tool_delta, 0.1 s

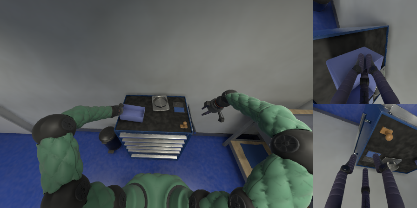R 359 607 477, -12 94 33, -66 18 -73, 43. L -307 711 583, -6 73 68, -36 -65 67, 7. Camera 828, 0 74 67, 100 0 0

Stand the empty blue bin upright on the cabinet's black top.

R500500500 L524480523505492487493
